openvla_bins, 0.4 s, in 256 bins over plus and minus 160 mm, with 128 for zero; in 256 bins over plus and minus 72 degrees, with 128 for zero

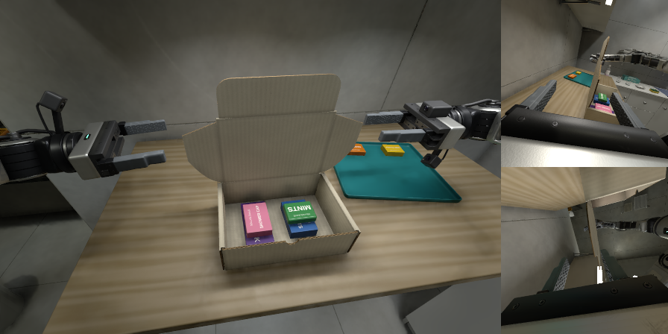R 261 -82 432, -100 4 3, 0 65 -76, 59. L -170 -51 391, 96 -18 22, 28 62 -73, 100. Base. Head -4 40. Camera 1280, 0 -77 -64

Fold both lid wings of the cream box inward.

127 125 131 128 126 131 138 128 128 128 128 128 128 232 128 128 128 128 128
